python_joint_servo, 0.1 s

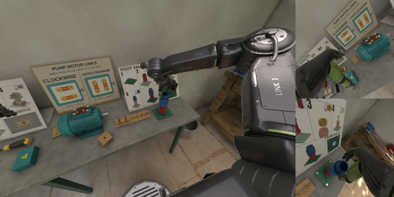R joints 122 37 -124 106 -98 94 -51, 490 -260 170, 0 -1 -100, 39 -92 1, 52, tips 15 13 124, 24 80 126, 6 80 126, -10 40 66, -21 39 59. L joints 3 100 18 121 89 -72 36, 407 372 260, 0 0 -100, -100 0 0, 96, tips 15 12 123, 21 -106 124, 4 -106 125, -13 -107 122, -28 -104 102. Torso joints 364. Base. Head -18 43. Camera 101 -24 539, 70 -23 -68, -31 -95 0
right.servo_j([2.131, 0.643, -2.170, 1.852, -1.715, 1.642, -0.896])
right.gripper.move(0.052)
right.move_thumb(0.015, 0.013, 0.124)
right.move_index(0.024, 0.080, 0.126)
right.move_middle(0.006, 0.080, 0.126)
right.move_ring(-0.010, 0.040, 0.066)
right.move_little(-0.021, 0.039, 0.059)
left.servo_j([0.061, 1.752, 0.310, 2.107, 1.559, -1.252, 0.620])
left.gripper.move(0.096)
left.move_thumb(0.015, 0.012, 0.123)
left.move_index(0.021, -0.106, 0.124)
left.move_middle(0.004, -0.106, 0.125)
left.move_ring(-0.013, -0.107, 0.122)
left.move_little(-0.028, -0.104, 0.102)
torso.move(0.364)
base.move(0.000, 0.000, 0.000)
head.move(-0.318, 0.744)

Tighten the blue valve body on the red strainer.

right.servo_j([2.172, 0.792, -2.183, 1.996, -1.887, 1.439, -1.258])
right.move_index(0.024, 0.081, 0.126)
right.move_little(-0.021, 0.039, 0.060)
left.servo_j([0.059, 1.753, 0.310, 2.106, 1.558, -1.250, 0.620])
head.move(-0.316, 0.744)
